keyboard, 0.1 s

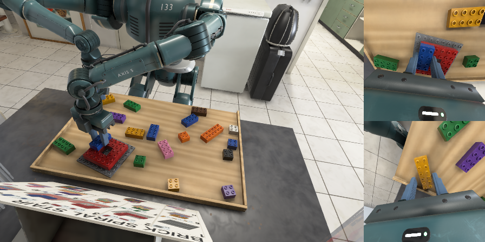R -288 490 651, 0 100 1, 54 0 -84, 41. L -222 496 416, 0 100 1, 91 0 -42, 31. Base. Camera 549, 6 69 72, 100 -8 0

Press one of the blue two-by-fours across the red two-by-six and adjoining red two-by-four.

L> f1 x13
